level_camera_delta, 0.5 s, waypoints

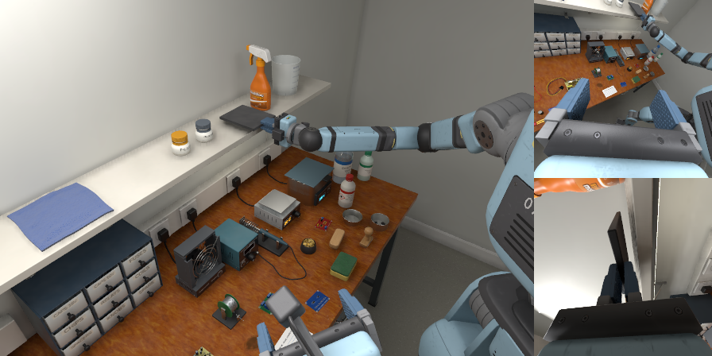R 6 581 1119, -80 0 60, 0 100 0, 9. L 54 396 254, -16 39 91, 93 -26 28, 94. Camera 1027, 1 58 81, 100 -1 0

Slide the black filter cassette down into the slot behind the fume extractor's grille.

R582426420467499457491 L500500500
